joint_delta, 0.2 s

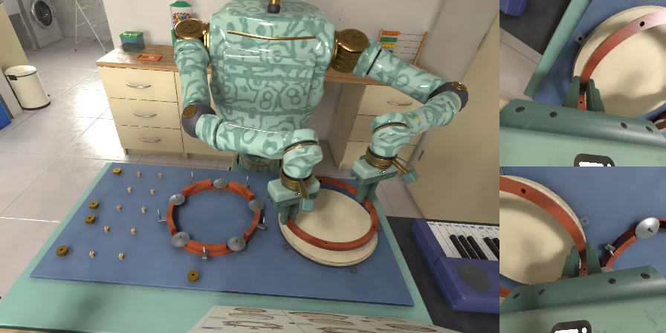R joints 76 -8 -66 63 98 -125 81, 530 69 82, 0 1 -100, 41 -91 0, 13. L joints 74 63 -74 120 109 -109 114, 432 287 82, 1 1 -100, 40 -91 0, 13. Torso joints 254. Base. Camera 991 -28 603, -78 -1 -62, -5 100 5

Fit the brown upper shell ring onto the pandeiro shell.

R502594494624579450596487 L539433483495534457545487 B500500500
